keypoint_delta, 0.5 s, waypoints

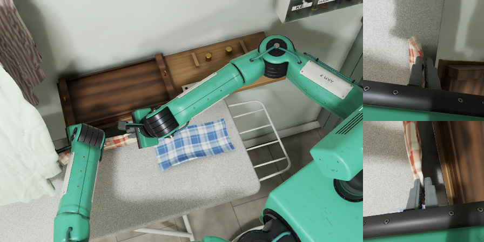R -162 1307 697, -50 82 27, -22 -42 88, 6. L -346 1310 646, -43 86 29, -23 -41 88, 6. Base. Camera 2311, 0 87 49, 100 0 0

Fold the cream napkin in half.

R510560439499498506501502498 L520560439501502498499498506 B500500500
